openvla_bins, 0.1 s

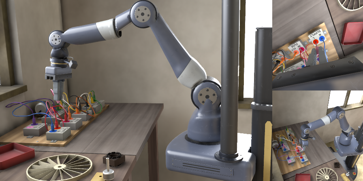R -304 26 1345, -6 99 15, -39 12 -91, 10. Base. Camera 458, -4 -98 -20

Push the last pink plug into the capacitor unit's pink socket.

114 128 133 134 123 140 0 128 128 128
